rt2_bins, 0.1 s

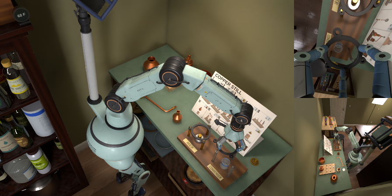R 330 -484 1052, 1 2 -100, 98 -18 0, 88, tips 0 -51 147, 45 26 146, -46 26 147. Base. Camera -386 -792 2157, 38 54 -75, 82 -57 0

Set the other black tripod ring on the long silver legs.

0 126 121 124 129 129 127 123 128 128 128 128 128 128 128 128 128 128 128 128
